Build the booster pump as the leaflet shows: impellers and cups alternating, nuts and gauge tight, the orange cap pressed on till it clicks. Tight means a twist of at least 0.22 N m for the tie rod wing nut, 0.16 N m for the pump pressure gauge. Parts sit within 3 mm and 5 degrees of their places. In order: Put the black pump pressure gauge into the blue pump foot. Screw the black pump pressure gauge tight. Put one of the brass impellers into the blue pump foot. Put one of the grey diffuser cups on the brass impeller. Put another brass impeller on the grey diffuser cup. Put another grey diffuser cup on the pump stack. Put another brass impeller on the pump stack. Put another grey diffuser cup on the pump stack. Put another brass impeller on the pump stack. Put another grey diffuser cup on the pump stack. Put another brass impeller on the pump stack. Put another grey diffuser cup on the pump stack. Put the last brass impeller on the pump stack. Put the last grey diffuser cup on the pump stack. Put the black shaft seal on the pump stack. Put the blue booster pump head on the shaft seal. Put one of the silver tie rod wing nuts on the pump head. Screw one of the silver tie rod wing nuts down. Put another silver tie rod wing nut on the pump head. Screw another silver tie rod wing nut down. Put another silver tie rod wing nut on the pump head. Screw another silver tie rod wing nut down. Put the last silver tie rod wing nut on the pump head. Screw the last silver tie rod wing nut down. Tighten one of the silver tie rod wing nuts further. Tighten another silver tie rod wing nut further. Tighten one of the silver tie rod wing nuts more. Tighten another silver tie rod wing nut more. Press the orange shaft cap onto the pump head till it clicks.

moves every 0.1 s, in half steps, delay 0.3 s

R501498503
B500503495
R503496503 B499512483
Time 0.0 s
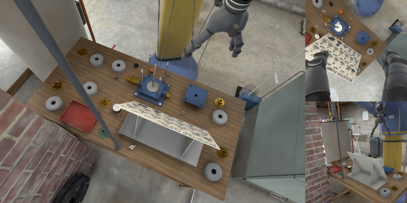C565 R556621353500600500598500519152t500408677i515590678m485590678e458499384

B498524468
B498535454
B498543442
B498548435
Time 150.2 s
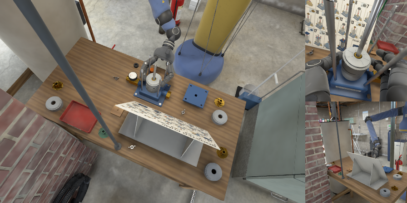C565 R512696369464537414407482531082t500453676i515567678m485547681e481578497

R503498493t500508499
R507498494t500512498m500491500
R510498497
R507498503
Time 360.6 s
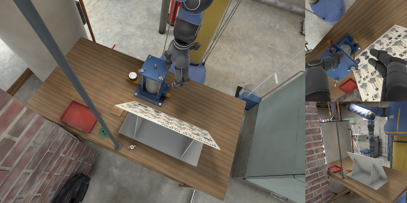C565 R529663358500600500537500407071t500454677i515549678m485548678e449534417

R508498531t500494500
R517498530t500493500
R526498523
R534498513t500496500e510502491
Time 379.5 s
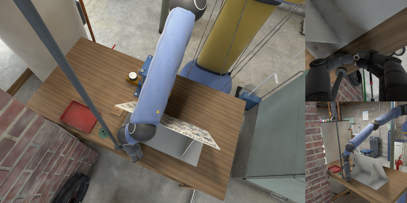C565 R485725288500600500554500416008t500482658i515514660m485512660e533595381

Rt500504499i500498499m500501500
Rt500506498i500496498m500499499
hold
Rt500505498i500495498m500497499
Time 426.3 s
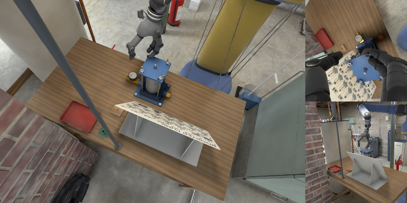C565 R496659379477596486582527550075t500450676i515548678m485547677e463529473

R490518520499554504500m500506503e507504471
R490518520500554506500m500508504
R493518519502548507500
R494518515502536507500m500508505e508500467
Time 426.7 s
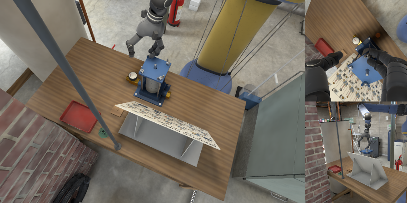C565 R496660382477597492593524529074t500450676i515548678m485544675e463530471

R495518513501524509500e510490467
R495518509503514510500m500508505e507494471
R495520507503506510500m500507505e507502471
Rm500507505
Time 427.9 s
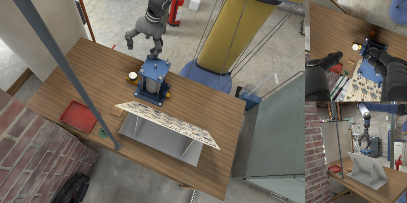C565 R495659386478598504596522485076t500450676i515548678m485548678e465528466

R500500496500494500500i500501500
Rm500509505
hold
Rm500496498
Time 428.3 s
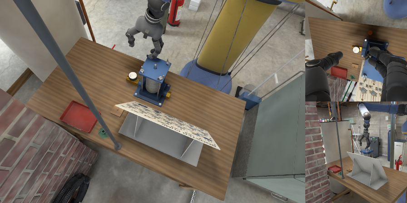C565 R496659387481598507593520470075t500450676i515547678m485547678e465529465

Ri500503501m500493497
R506496500i500504501m500492496
Ri500506501
R503498499499496502500i500507501m500499499
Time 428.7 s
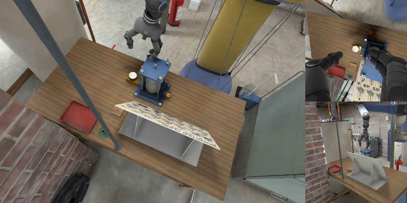C565 R495660386481598506595520475077t500450676i515545678m485554681e465529466

R502500494499486504500
R504502489498470506500i500507500
R504504482499454508500i500508500e501496498
R504504478499442508500e498498506
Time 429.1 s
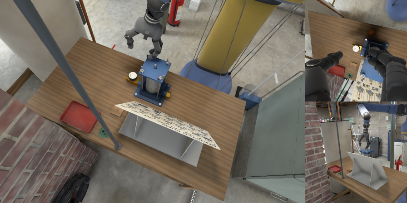C565 R495659386479598505595522478074t500450676i515545678m485548678e465528465

R507500475498436506500i500507500e495504519
R509500476497434503500e490512533
R510498478497434501500i500505501e486528544
R512492481497442501500e485536546
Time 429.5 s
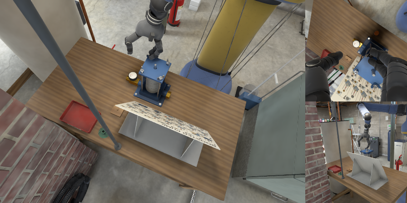C565 R495660382475597496596525515076t500450676i515549678m485548678e465528465

R512484485497454501500e486530544
R509474486497472501500i500499500e491510529
R509468486497488501500i500497500e498496512
R516470474i500495500e505488487
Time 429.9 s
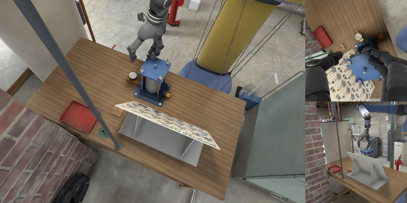C565 R497659377479597485578526557078t500450676i515554678m485548678e463531472

R522474459498504499500i500496500e513482460
R527484440500510500500e520484431
R531494424500512500500
R532500420500512500500i500499500
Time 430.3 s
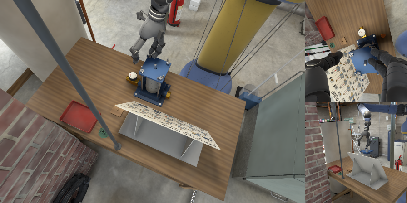C565 R500654372480596482573527563077t500450676i515551678m485548678e463530472

R530500426499512502500
R528506444499510502500
R520514463498506499500
R512520481498506499500
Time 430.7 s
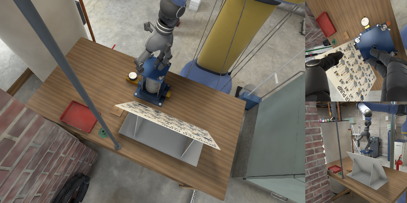C565 R505653355479596484578526556076t500450676i515549678m485548678e469527454

R504524495498508499500
R500522504498516499500e502514488
R500516511500530500500e507506481
R498512516499544502500e512500475
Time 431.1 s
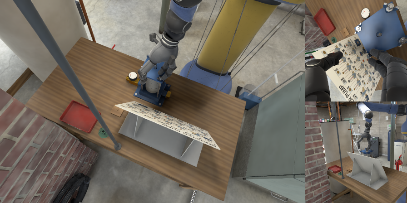C565 R508657348478596486582526551076t500450676i515549678m485548678e473529443

R496510518499552502500e515498471
R495508519499552502500i500505501e510506478
R496508518499548504500i500507502e506510483
R497506514500536504500i500509502
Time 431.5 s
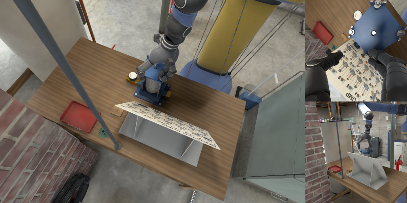C565 R508659350476597492592526528073t500450676i515544677m485548678e475529439

R501506509500522504500i500510502
R502506505i500511502
R504504501499504504500i500511502
Ri500512502
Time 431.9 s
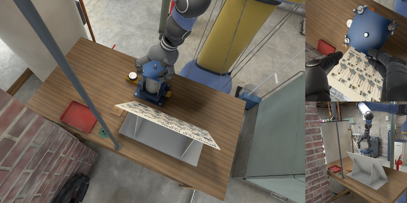C565 R507659354475597500597525500073t500450676i515544677m485548678e476528436

Ri500513501
R504504500499504504500
R504508501499516502500i500514501
R502512505500528500500i500515500
R503512508499534502500i500516500e512496481
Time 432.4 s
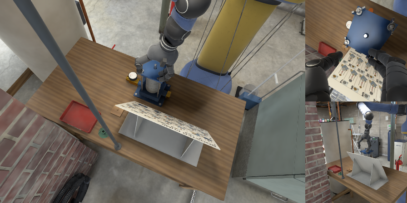C565 R506660354474597500597526498074t500450676i515545678m485548678e476529435

R505512508499534504500i500517500e518480475
R507510505500528504500e516488476
R506510502500520504500i500519501
R506510502500516506500m500501501
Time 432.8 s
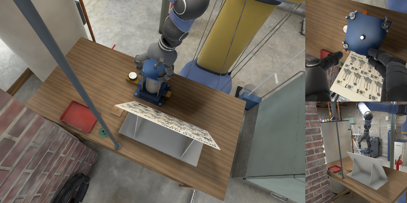C565 R506660356477597505595524480074t500450676i515544678m485548678e477528434

R506510502500516506500i500521501
R506510500500516506500i500521500
R506510500502516507500i500522500
R507510503502524505500i500523500e516494474
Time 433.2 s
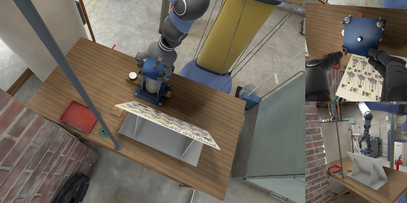C565 R507660358478597508592523468074t500450676i515544678m485548678e478526433

R509510505502532505500i500524500e521480472
R509510505502528507500i500525500m500501501e519488473
R507510503502520507500i500526499
R506510500502518505500i500527499
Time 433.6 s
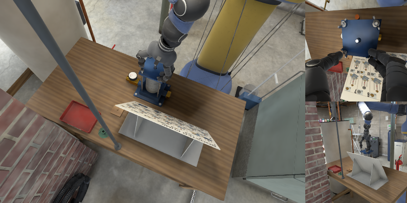C565 R507660359480597511587523456073t500450676i515544678m485548678e479525432

R506510500502516505500i500528499
R506510500502516505500m500501501
R506510500502516505500i500529499
R506510500502516505500i500530499m500501501
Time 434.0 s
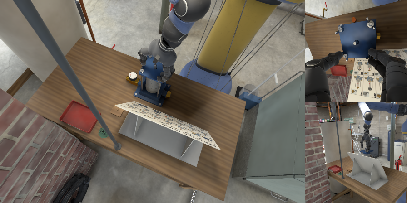C565 R508660360481597513580523445074t500450676i515544678m485548678e480523431

R507510498505516504500i500531498
R507510498505516504500i500531498
R509510499502516505500i500532498
R509510499502516505500
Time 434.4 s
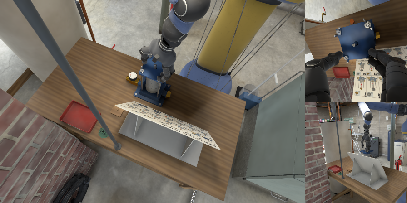C565 R509660361482597514575523438074t500450676i515545678m485549678e479524432

R507510498505514504500i500533497
R507510498505514504500i500534497
R509510499503516503500i500535497
R509510499503516503500m500500501
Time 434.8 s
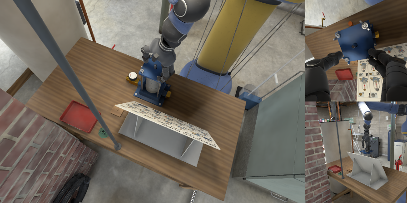C565 R509660362483597516570523432074t500450676i515545678m485549678e479525432

R509510499505516504500i500536496e513502477
R509510499505516504500e516496474
R509510499505518504500i500537496m500499501e512496479
R513510500504526501500i500537496e516494476
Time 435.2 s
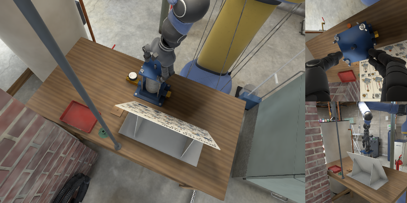C565 R510660362484597517564523427075t500450676i515545678m485549678e479526432

R515510501504532501500i500538495e512500479
R511510500506522502500i500539495m500498501
R508510497506510502500
Ri500539495
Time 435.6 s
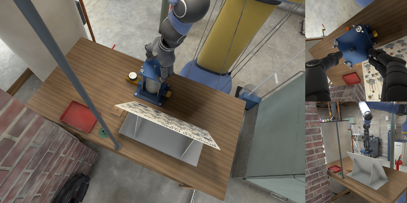C565 R511660364487597520550523417075t500450676i515545678m485550678e481522430

Ri500540495m500497501
Ri500541494
R504510495504496501500
R501510492504488501500i500542494m500496501
R498510489506474502500
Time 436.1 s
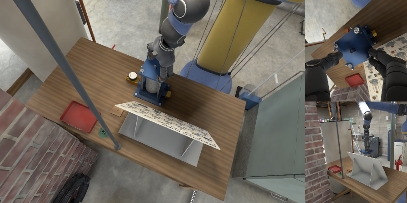C565 R512660364488597520548524415075t500450676i515545678m485550678e481522430

R496510483506460502500
R493510480504446501500i500540494e517490479
R491510478503440503500
R492502482504440506500i500504499m500503501
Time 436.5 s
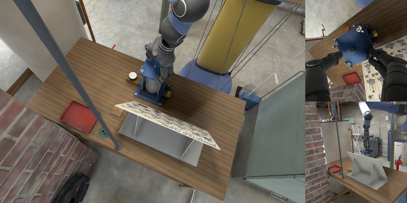C565 R510660363486597518558523422076t500450676i515548678m485549678e481522430

R494490487503444503500i500473504m500504500
R494480493501456503500i500467505m500505500e502482505
R497474497499468502500i500475502e501480509
R498470495499472502500
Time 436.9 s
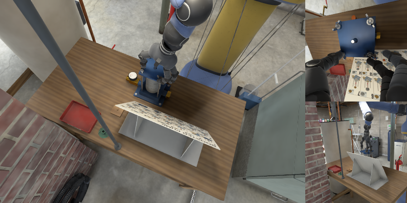C565 R508661357478597510588525459090t500450676i515580674m485545679e483518428

R491470495500470500500
R484476492500456500500i500498500e473516539
R478484490500440500500e464526550
R476494491500428500500e469514553
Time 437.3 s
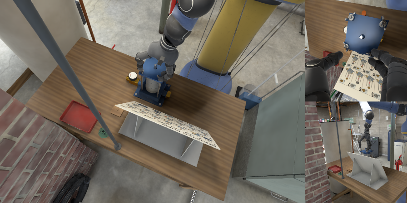C565 R506657356475597505595526480077t500450676i515551678m485548679e483514431

R478496490500420500500e473504554
R483496489498418499500e471506560
R486496491498420499500e474504558
R489498496498420499500
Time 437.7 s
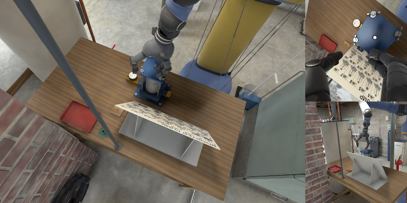C565 R501654353476597495594525522076t500450676i515549678m485549678e478515440

R493496497498420499500
R495500502498422499500e471530560
R497502503498426499500e463562563
R498508506498438499500e465574559
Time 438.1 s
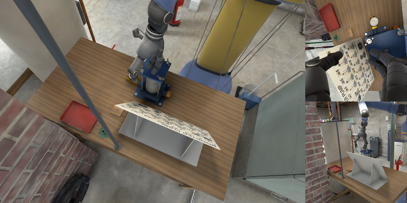C565 R498654351484597482564525573076t500450676i515549678m485549678e473515452

R498516506498456499500e474568541
R501520503497476501500e482558525
R501524503497494501500e489552513
R499522502500512500500e492544505
